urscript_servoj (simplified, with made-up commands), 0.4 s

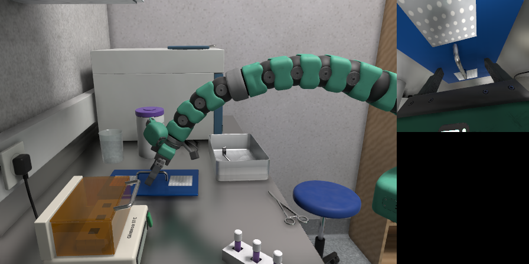R joints -45 23 -4 10 10 13 -11, 546 668 35, 26 45 -86, -86 51 1, 96. Torso joints 407. Camera -286 979 438, 83 -48 -29, -50 -86 -1
servoj([-0.7797, 0.4052, -0.0774, 0.1696, 0.1677, 0.2356, -0.1885])
rq_move(31)
set_torso([0.407])

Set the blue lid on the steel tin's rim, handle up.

servoj([-0.7794, 0.4063, -0.0783, 0.1686, 0.1631, 0.2345, -0.1854])
rq_move(124)
